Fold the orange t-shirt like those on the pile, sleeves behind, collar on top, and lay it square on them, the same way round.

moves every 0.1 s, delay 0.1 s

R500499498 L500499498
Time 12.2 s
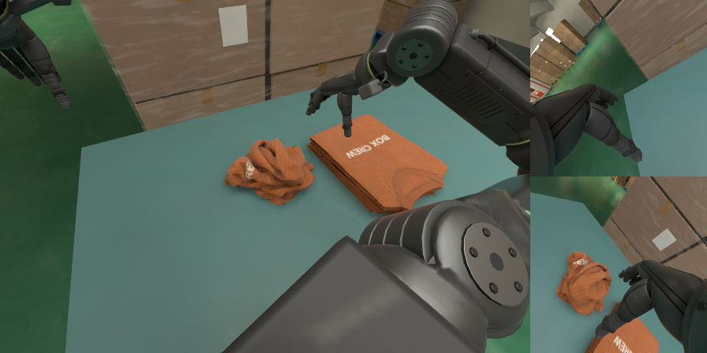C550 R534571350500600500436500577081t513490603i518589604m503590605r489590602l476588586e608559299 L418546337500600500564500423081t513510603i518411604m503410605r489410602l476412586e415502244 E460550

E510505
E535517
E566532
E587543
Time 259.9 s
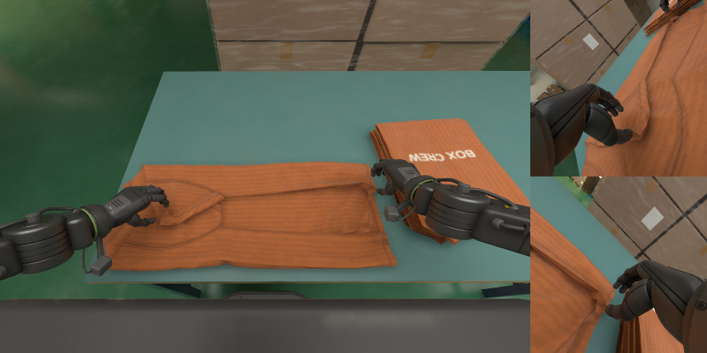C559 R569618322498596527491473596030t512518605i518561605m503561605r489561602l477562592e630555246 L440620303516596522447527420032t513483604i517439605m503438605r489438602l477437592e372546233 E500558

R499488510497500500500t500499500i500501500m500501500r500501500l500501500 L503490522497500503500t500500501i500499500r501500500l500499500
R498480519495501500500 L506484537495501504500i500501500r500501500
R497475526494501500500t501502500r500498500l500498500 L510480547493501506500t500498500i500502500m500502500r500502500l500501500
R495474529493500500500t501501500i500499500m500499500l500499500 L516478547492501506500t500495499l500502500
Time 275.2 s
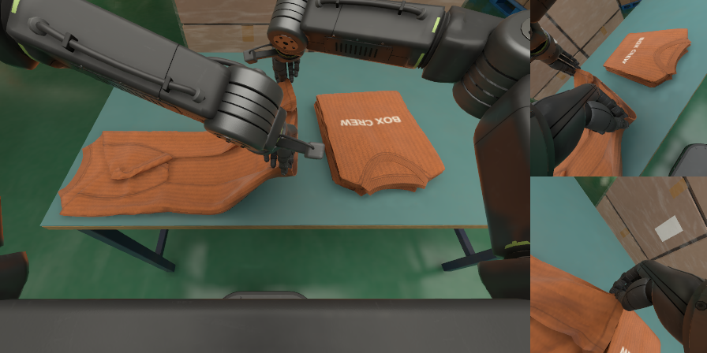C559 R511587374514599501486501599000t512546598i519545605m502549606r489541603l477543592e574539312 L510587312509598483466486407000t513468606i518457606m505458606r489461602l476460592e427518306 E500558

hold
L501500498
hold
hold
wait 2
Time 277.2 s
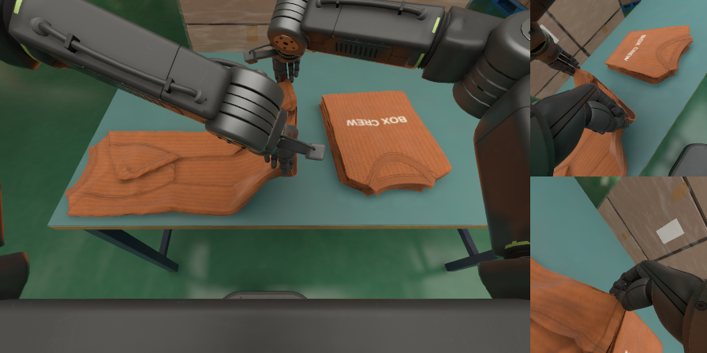C559 R511587374514599501486501599000t512546598i519545605m502549606r489541603l477543592e574539312 L511587312509598483466486407000t513468606i518456606m505458606r489461602l476460592e427518306 E500558

B500509500
B500510500
B500510500
B500510500
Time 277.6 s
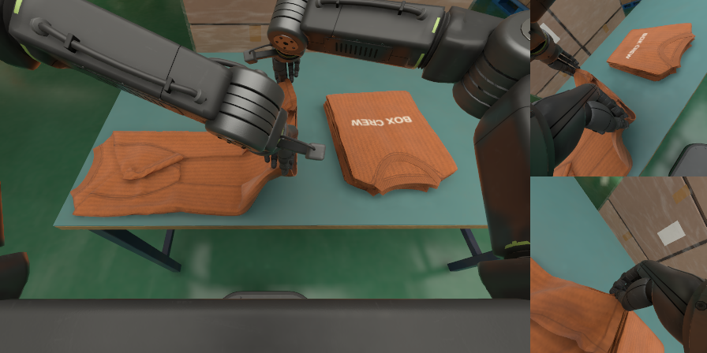C559 R511587374514599501486501599000t512546598i519545605m502549606r489541603l477543592e574539312 L511587312509598483466486407000t513468606i518456606m505458606r489461602l476460592e427518306 E500558

B500511500
B500512500
B500512500
B500512500
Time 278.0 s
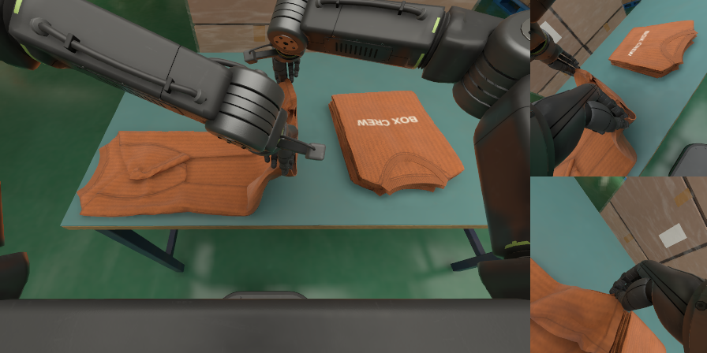C559 R511587374514599501486501599000t512546598i519545605m502549606r489541603l477543592e574539312 L511587312509598483466486407000t513468606i518456606m505458606r489461602l476460592e427518306 E500558

B500513500
B500514500
B500514500
B500514500
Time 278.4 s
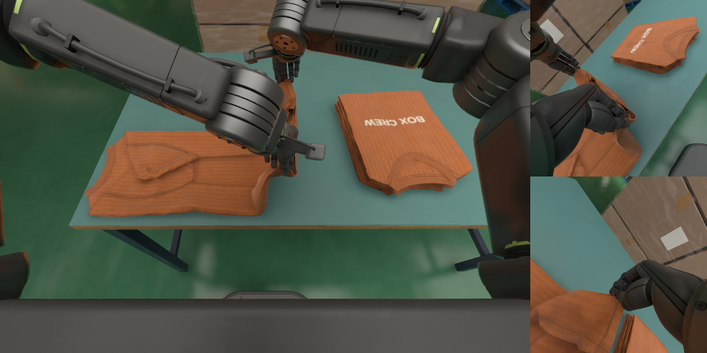C559 R511587374514599501486501599000t512546598i519545605m502549606r489541603l477543592e574539312 L511587312509598483466486407000t513468606i518456606m505458606r489461602l476460592e427518306 E500558

B500515500
B500515500
B500515500
B500516500
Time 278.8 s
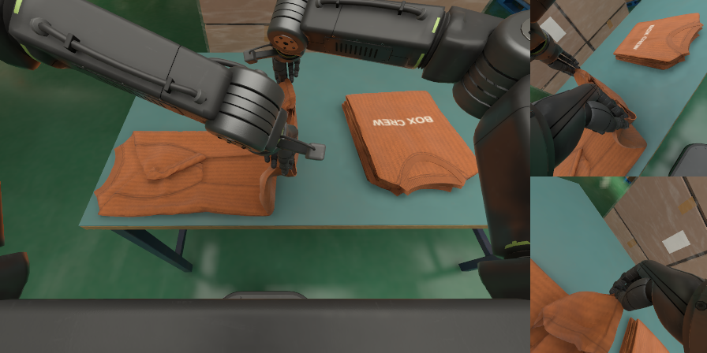C559 R511587374514599501486501599000t512546598i519545605m502549606r489541603l477543592e574539312 L511587312509598483466486407000t513468606i518456606m505458606r489461602l476460592e427518306 E500558

B500516500
B499516500
B499517500
B500518500
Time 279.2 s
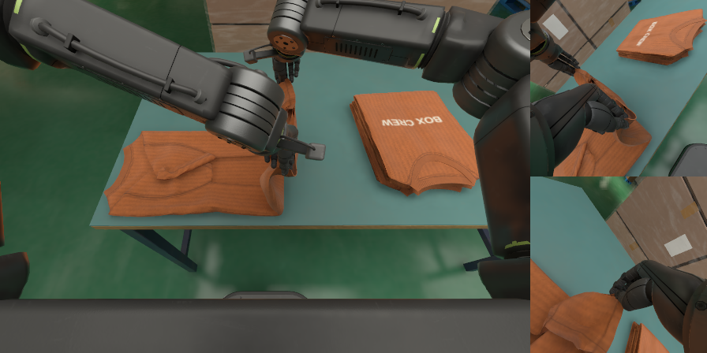C559 R511587374514599501486501599000t512546598i519545605m502549606r489541603l477543592e574539312 L511587312509598483466486407000t513468606i518456606m505458606r489461602l476460592e427518306 E500558

B500517500
B500517500
B500518500
B500518500
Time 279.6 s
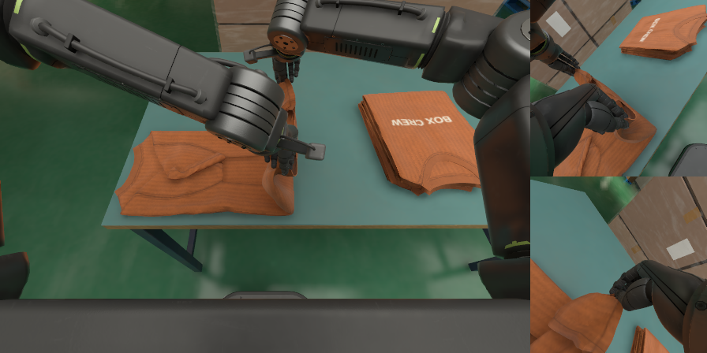C559 R511587374514599501486501599000t512546598i519545605m502549606r489541603l477543592e574539312 L511587312509598483466486407000t513468606i518456606m505458606r489461602l476460592e427518306 E500558

B500518500
B500518500
B500518500
B500518500
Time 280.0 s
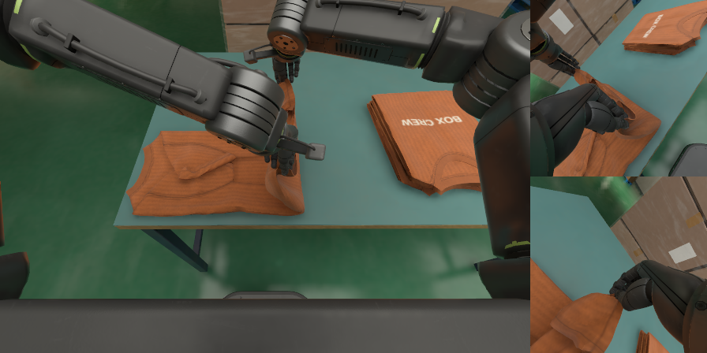C559 R511587374514599501486501599000t512546598i519545605m502549606r489541603l477543592e574539312 L511587312509598483466486407000t513468606i518456606m505458606r489461602l476460592e427518306 E500558

B500518500
B500518500
B500519500
B500519500
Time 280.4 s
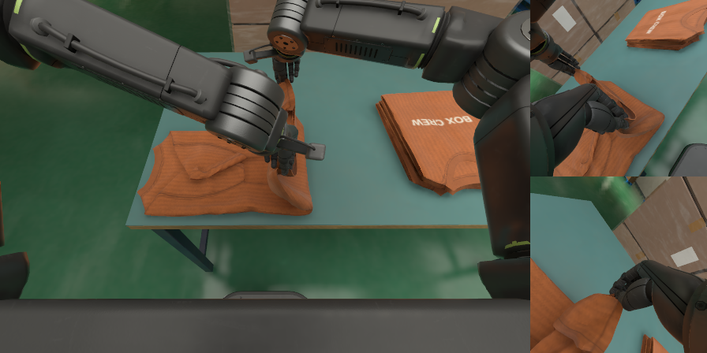C559 R511587374514599501486501599000t512546598i519545605m502549606r489541603l477543592e574539312 L511587312509598483466486407000t513468606i518456606m505458606r489461602l476460592e427518306 E500558

B500518500
B500518500
B500518500
B500518500
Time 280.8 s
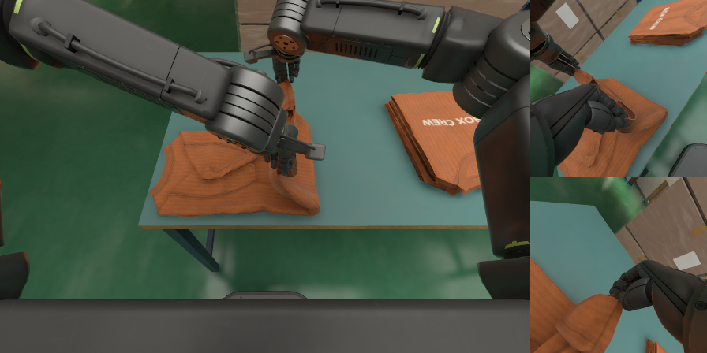C559 R511587374514599501486501599000t512546598i519545605m502549606r489541603l477543592e574539312 L511587312509598483466486407000t513468606i518456606m505458606r489461602l476460592e427518306 E500558

B500518500
B500518500
B500518500
B500518500
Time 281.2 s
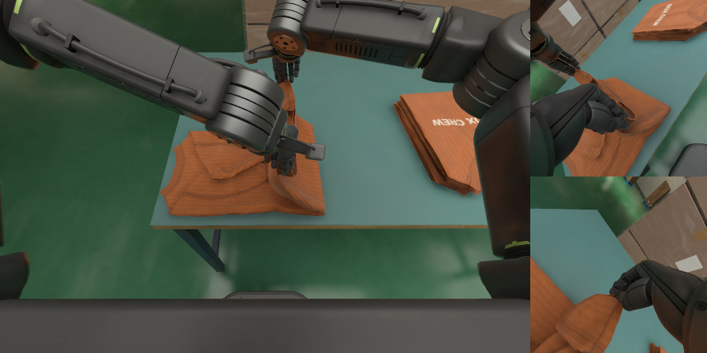C559 R511587374514599501486501599000t512546598i519545605m502549606r489541603l477543592e574539312 L511587312509598483466486407000t513468606i518456606m505458606r489461602l476460592e427518306 E500558

B500518500
B500517500
B500517500
B500516500
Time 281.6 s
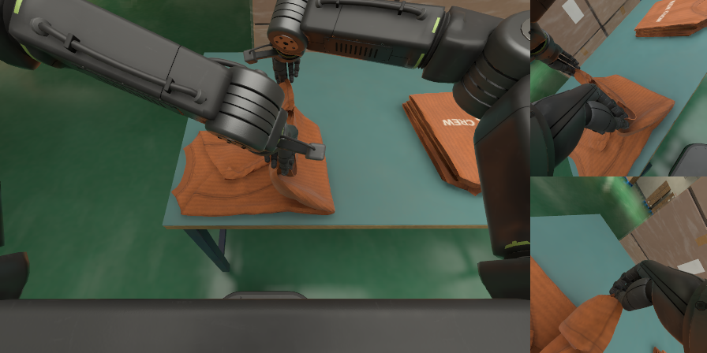C559 R511587374514599501486501599000t512546598i519545605m502549606r489541603l477543592e574539312 L511587312509598483466486407000t513468606i518456606m505458606r489461602l476460592e427518306 E500558

B499516500
B499516500
B500516500
B500515500
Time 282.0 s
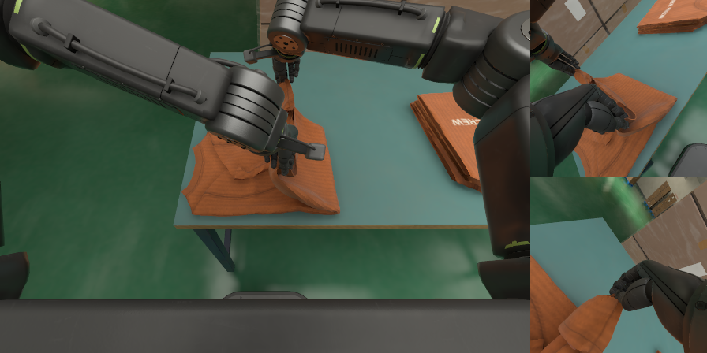C559 R511587374514599501486501599000t512546598i519545605m502549606r489541603l477543592e574539312 L511587312509598483466486407000t513468606i518456606m505458606r489461602l476460592e427518306 E500558

B500515500
B500515500
B500514500
B500514500
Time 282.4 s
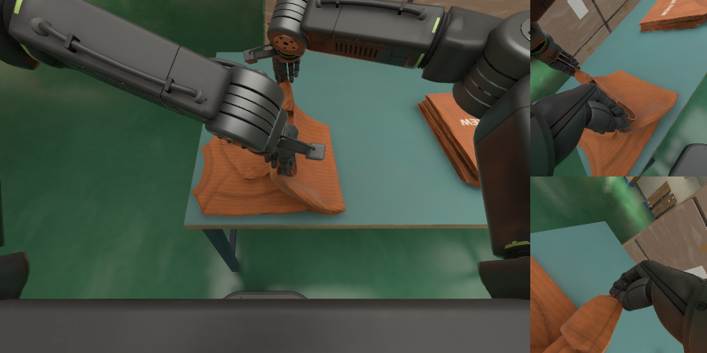C559 R511587374514599501486501599000t512546598i519545605m502549606r489541603l477543592e574539312 L511587312509598483466486407000t513468606i518456606m505458606r489461602l476460592e427518306 E500558

B500514500
B500513500
B500512500
B500512500
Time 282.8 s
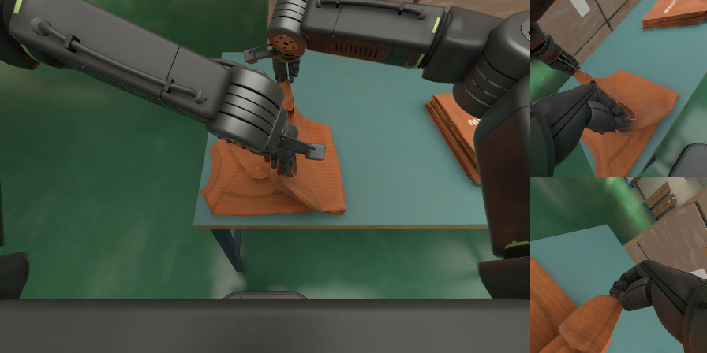C559 R511587374514599501486501599000t512546598i519545605m502549606r489541603l477543592e574539312 L511587312509598483466486407000t513468606i518456606m505458606r489461602l476460592e427518306 E500558

B500511500
B500511500
B500510500
B500510500
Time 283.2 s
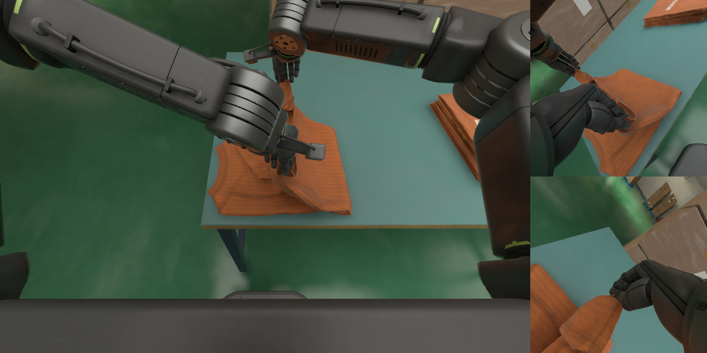C559 R511587374514599501486501599000t512546598i519545605m502549606r489541603l477543592e574539312 L511587312509598483466486407000t513468606i518456606m505458606r489461602l476460592e427518306 E500558

B500509500
B500509500
B500508500
B500508500
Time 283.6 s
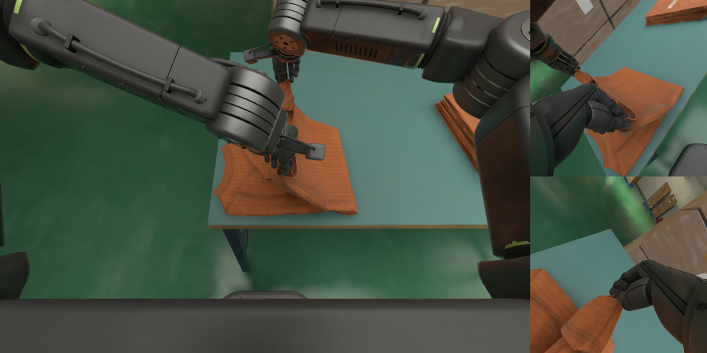C559 R511587374514599501486501599000t512546598i519545605m502549606r489541603l477543592e574539312 L511587312509598483466486407000t513468606i518456606m505458606r489461602l476460592e427518306 E500558

B500507500
B500506500
B500506500
B500505500
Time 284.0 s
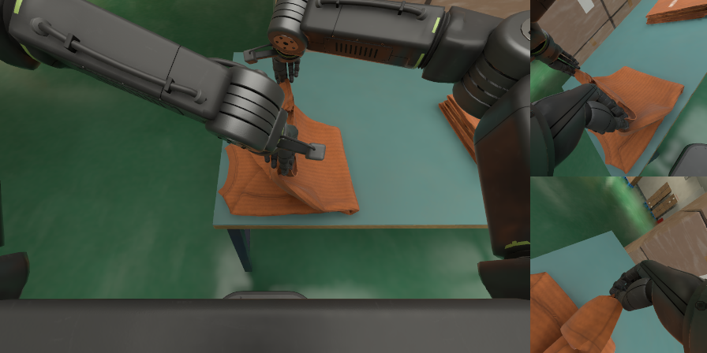C559 R511587374514599501486501599000t512546598i519545605m502549606r489541603l477543592e575539312 L511587312509598483466486407000t513468606i518456606m505458606r489461602l476460592e427518306 E500558

B500505500
B500504500
B500503500
B500502500
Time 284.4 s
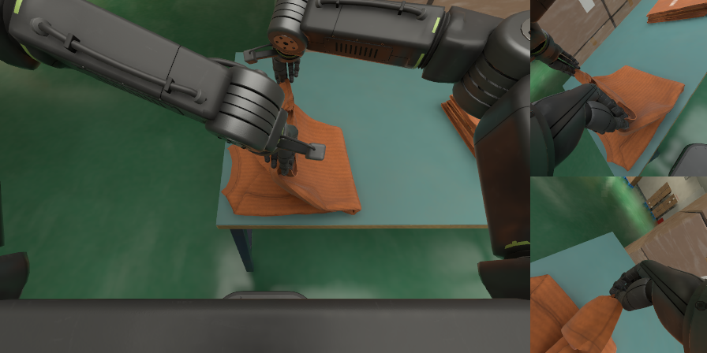C559 R511587374514599501486501599000t512546598i519545605m502549606r489541603l477543592e574539312 L511587312509598483466486407000t513468606i518456606m505458606r489461602l476460592e427518306 E500558

B500502500
hold
hold
hold
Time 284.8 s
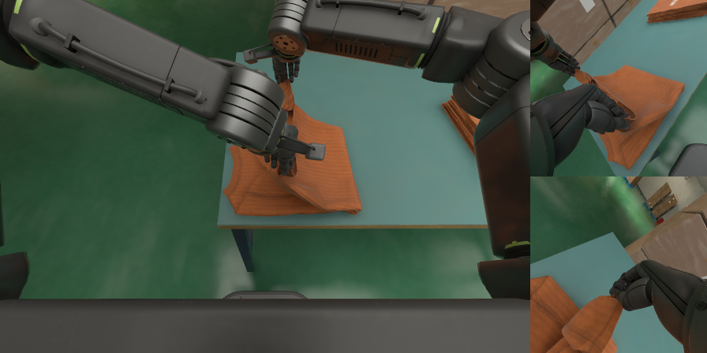C559 R511587374514599501486501599000t512546598i519545605m502549606r489541603l477543592e574539312 L511587312509598483466486407000t513468606i518456606m505458606r489461602l476460592e427518306 E500558

hold
hold
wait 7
R496502499500500498500 L496503499500500498500
R492506498501500496500e487497503 L493506499500500496500
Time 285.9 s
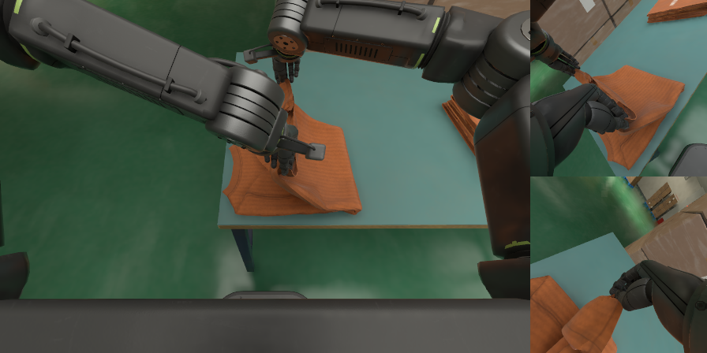C559 R511587374514599501486501599000t512546598i519545605m502549606r489541603l477543592e574539312 L511587312509598483466486407000t513468606i518456606m505458606r489461602l476460592e427518306 E500558

R487511498501499494500e480493504 L487511499499499494500
R483515498502499492500e473489504 L483515499499499492500
R482517498502499491500e469490504 L481518498498499491500
R482519498502499490500e468497504 L481519498498499490500
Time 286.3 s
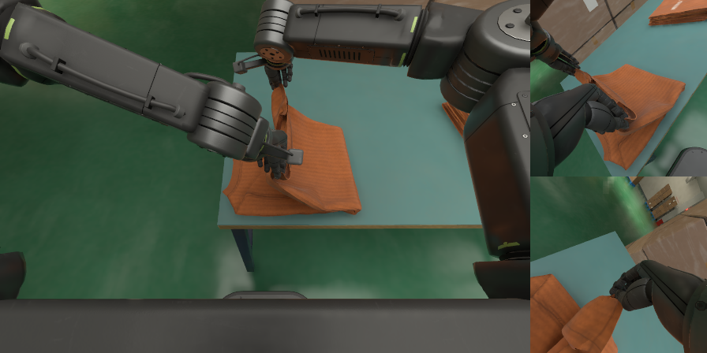C559 R507591374521598503485501599000t512546598i519545605m502549606r489541603l477543592e569537313 L507592312516597482466488407000t513468606i518456606m505457606r489461602l476460592e421522305 E500558

R483519499502499490500e468504504 L483519498498499490500
R484520499502499490500 L484520498499499490500
R485520499502499490500 L485521498499499490500
R486520498502499491500 L486521499500498491500
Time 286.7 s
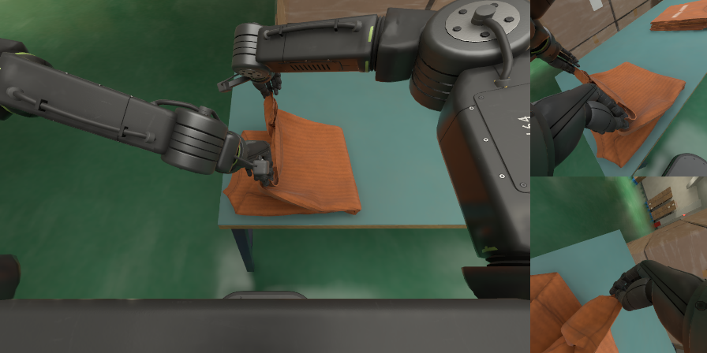C559 R502598374533594505484500599000t512546598i519545605m502549606r489541603l477543592e558537314 L501598311528594480466490407000t513468606i518456606m505457606r489461602l476460592e410531303 E500558

R487522498502499492500 L487521499500498491500
R488522498502499493500 L488521498500497492500
R489522498502499493500 L489521498500497492500
R490523498502500492500e478525499 L489521498500497492500
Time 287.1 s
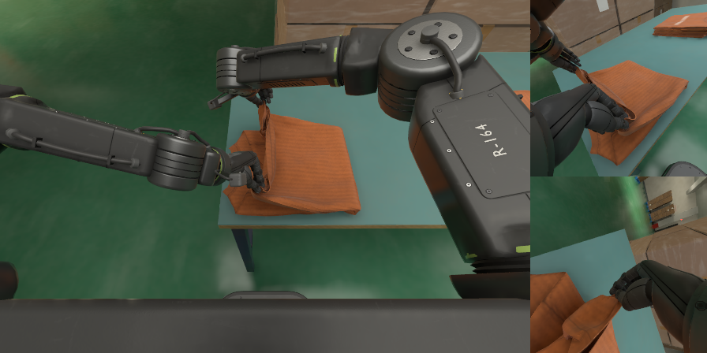C559 R497606374542590507483500599000t512546598i519545605m502550606r489541603l477543592e549541315 L497606311538590481467494406000t513468606i518456606m505457606r489461602l476460592e401542298 E500558

R490523498502500492500e478530498 L490522499501497492500e487517489
R491524499501500493500e479533496 L490523499501497492500e486525485
R492524499501500493500e479533495 L492523499501496492500
R493524499502500493500e480531493 L492522499500496492500
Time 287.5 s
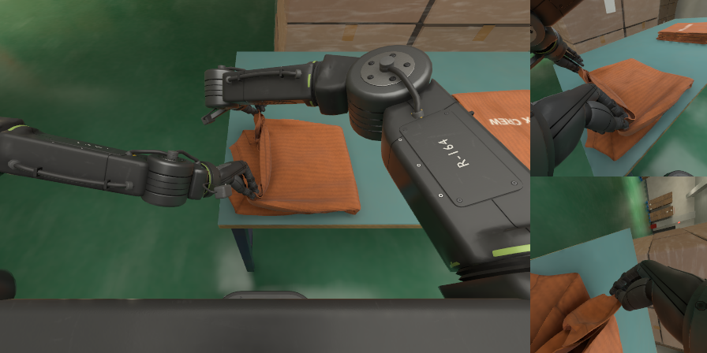C559 R494614374550586508483500599000t512547598i519545605m502550606r489541603l477543592e541550314 L494613311548586483470497405000t513468606i518456606m505457606r489461602l476460592e395550293 E500558

R494522498502500494500e481527493 L494519498500497493500
R497517498502499495500e487520494 L495514499501498495500
R499509499e492512496 L498508498
L500504499
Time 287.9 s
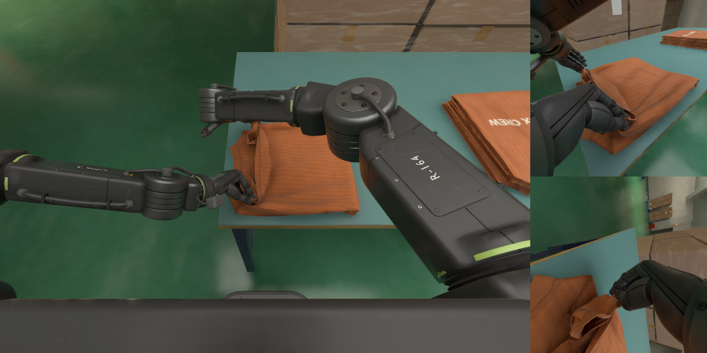C559 R492621374556582510483500599000t512547598i519545605m502550606r489541603l477543592e536559312 L492620311555582485473500404000t513468606i518456606m505457606r489461602l476460592e391559288 E500558

R501500499500500500500 L501501499
hold
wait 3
L502499499
R502500499
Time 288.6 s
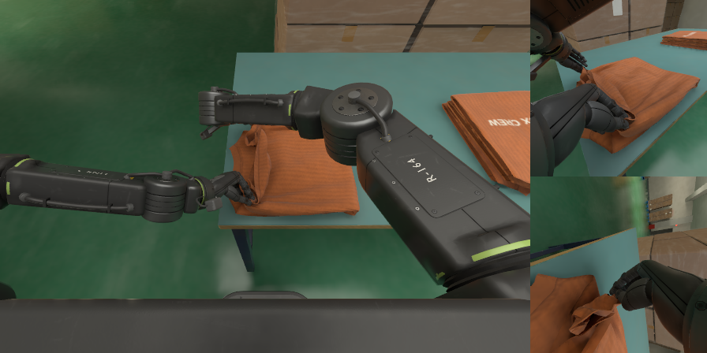C559 R492622374556582510483500599000t512547598i519545605m502550606r489541603l477543592e535561312 L491620311555582485474500404000t513467606i518456606m505457606r489461602l476460592e390560287 E500558

hold
R502500499
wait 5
R500500499 L500501499
R500502499 L500502499
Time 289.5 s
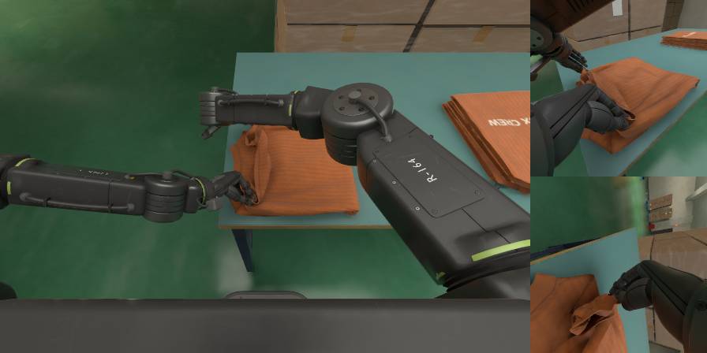C559 R492622374556582510483500599000t512547598i519545605m502550606r489541603l477543592e535561312 L492620311555582485474500404000t513467606i519456606m505457606r489461602l476460592e391560287 E500558

R498505498e496510497 L498504499
R498507498e494513497 L497505499
R498507498e495513496 L497506498
R498505499e495510496 L498504498
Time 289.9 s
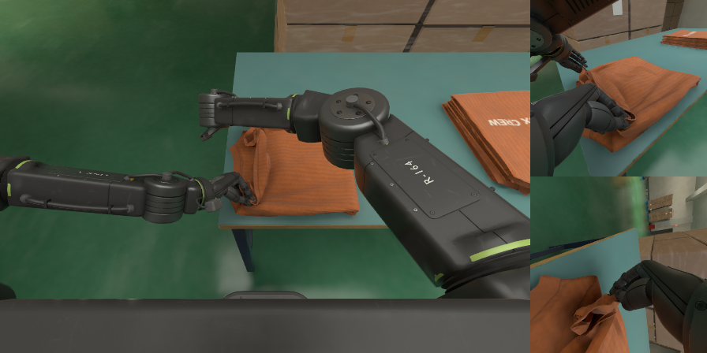C559 R491624374556582510483500599000t512547598i519545605m502550606r489541603l477543592e534563311 L491622311555582485474500404000t513467606i519456606m505457606r489461602l476460592e390561287 E500558

R499503499
L500501499
hold
hold
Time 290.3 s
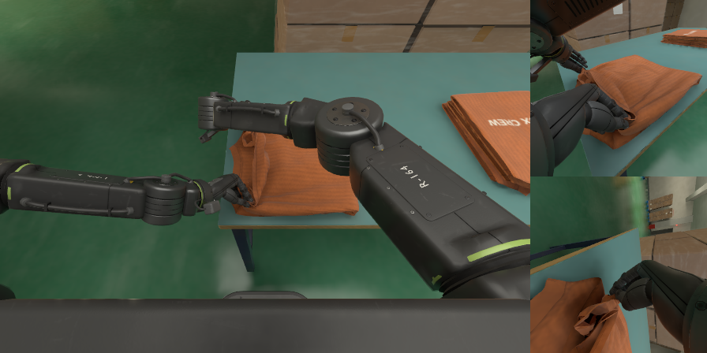C559 R491625374557582510483500599000t512547598i519545605m502550606r489541603l477543592e533566310 L490623311555582485474500404000t513467606i519456606m505457606r489461602l476460592e390562286 E500558

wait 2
Rt505518488i497481491
Rt504512493i497485493m502489495r500501500l499501500 Lt504466482i497518491m499508495r500498500l500498500
Rt502498501i498494497m501494497r500505500l499504500 Lt502484493i499505498m499501498r500494500l500495500
Rt502486506i499501500m501497499r500507500l500505500 Lt500500498i499497499m499495499r500493500l500491500
Rt502483507i499502500m501497499l500506500 Lt500503499i499496499m501495500r500493500l500492500
